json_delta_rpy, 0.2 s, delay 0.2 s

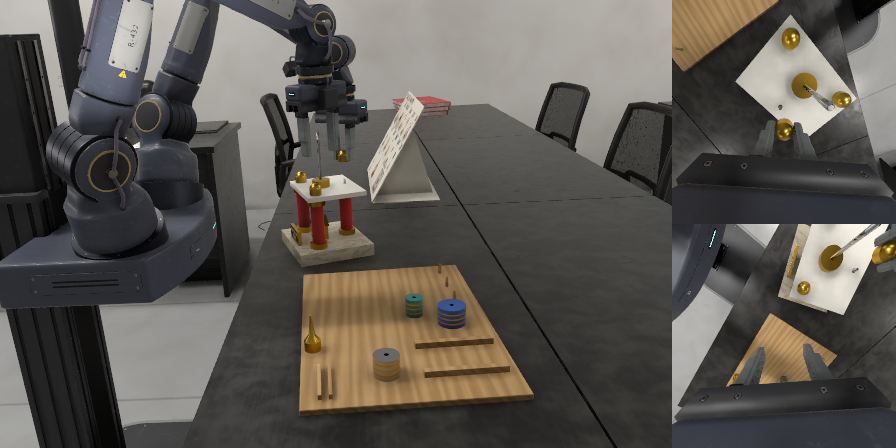R 415 -3 266, 0 1 -100, 75 66 1, 54. L 456 194 209, 0 0 -100, -85 52 0, 25. Base. Camera 481 -1149 483, -4 95 -31, 100 2 -6

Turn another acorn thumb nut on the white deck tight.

{"right": {"position": {"x": 9.6, "y": -34.6, "z": -8.3}, "rotation": {"roll": 0.2, "pitch": 0.0, "yaw": 7.5}}, "left": {"grip": 0.18}}
